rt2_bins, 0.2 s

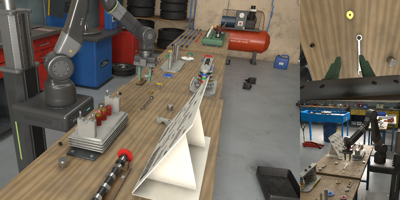R 401 241 936, 0 -1 -100, 100 1 0, 42. Base. Camera 797 -1052 1400, -25 88 -40, 96 29 5

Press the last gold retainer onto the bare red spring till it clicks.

0 132 166 117 128 128 128 159 128 128 128
